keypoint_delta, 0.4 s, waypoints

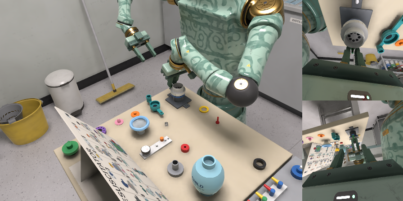R -68 567 1017, 50 54 -68, 81 -1 59, 54. L 30 636 889, -19 94 27, -88 -4 -47, 14. Base. Camera 712, -6 63 77, 100 10 0

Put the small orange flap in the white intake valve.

R500500500 L498473498505500505505498505 B500500500
